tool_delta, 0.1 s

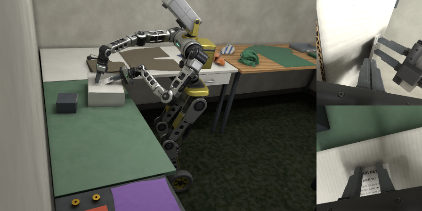R -318 780 1601, -24 97 -6, -23 0 97, 29. L -220 769 1619, -91 41 -1, -41 -91 -10, 0. Base. Camera 895, 6 50 86, 99 -11 0

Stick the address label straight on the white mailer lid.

R495501501500500500500 L500500500500500500503
